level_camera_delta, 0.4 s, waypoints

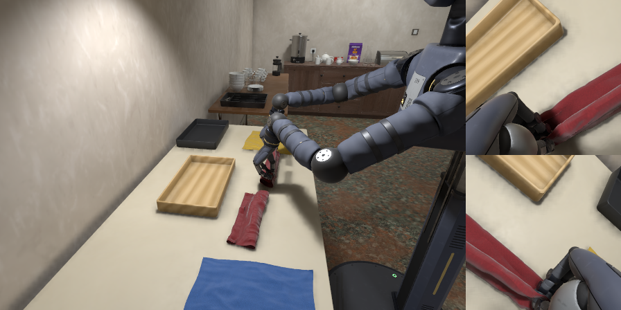R 189 543 1179, 40 91 -8, -90 41 17, 0, tips 14 34 123, 20 45 124, 4 44 124, -13 47 122, -27 49 110. L 146 549 947, 40 91 -7, 90 -41 -17, 0, tips 15 -38 125, 22 -49 125, 3 -46 125, -13 -47 122, -28 -49 110. Base. Camera 1409, 0 44 90, 100 1 0

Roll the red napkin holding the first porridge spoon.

R483506504499500494500t503523491i499487494m501494497r500500500l500500500 L485504502498500493500t504468485i496517492m502506496r500499500l500500500 B500500500
